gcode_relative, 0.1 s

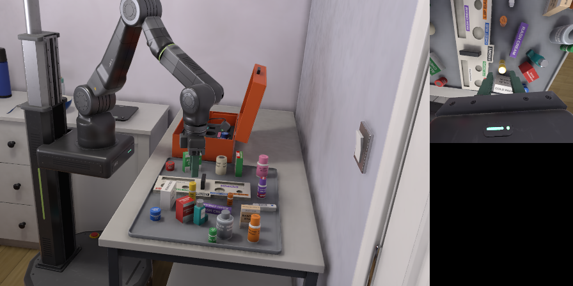R 533 -302 952, 1 0 -100, 35 -94 0, 37. Camera 800 -1412 1511, -17 91 -38, 98 21 6

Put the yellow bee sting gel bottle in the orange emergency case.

G91 G1 X-0.7 Y0.1 Z-5.2
